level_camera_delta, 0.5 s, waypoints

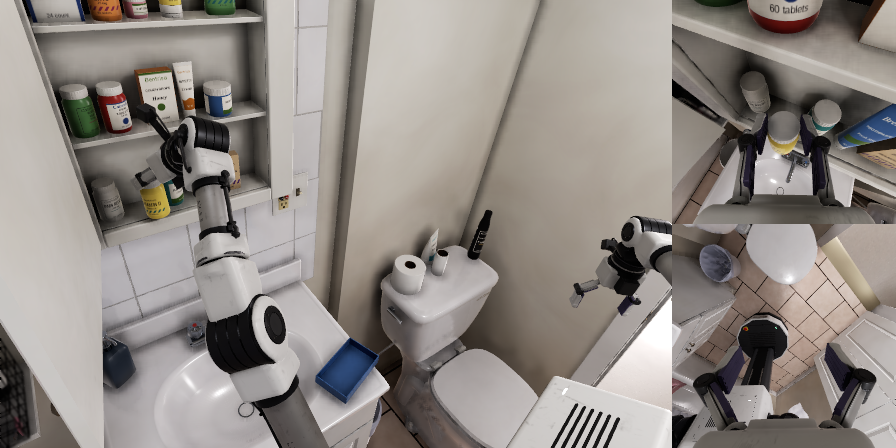R 658 673 636, 0 100 0, 98 0 -18, 96. L -337 434 698, -67 61 43, 54 0 84, 40. Camera 1867, 4 60 80, 100 -7 0

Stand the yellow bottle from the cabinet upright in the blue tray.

R500500501500500500500 L519498483496488494490
